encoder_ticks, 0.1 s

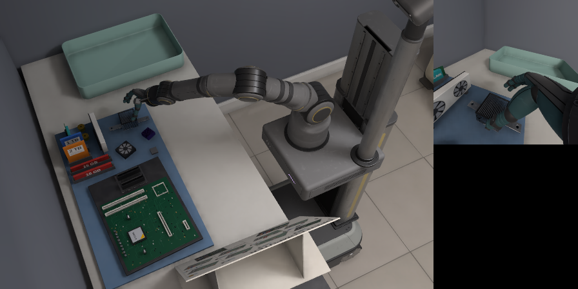R joints 3 49 -39 90 11 7 76, 558 -351 88, 57 -4 -82, -8 -100 0, 74, tips 13 -4 105, 20 82 106, 5 83 105. Torso joints 515. Base. Camera 729 776 1398, -23 -53 -81, -90 43 -2
2078,2600,1599,3067,2169,2124,2916,74,13,-4,105,20,82,106,5,83,105,515,0,0,2048

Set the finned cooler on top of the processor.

2081,2618,1603,3056,2174,2119,2921,74,13,-3,105,20,82,106,5,83,105,515,0,0,2048
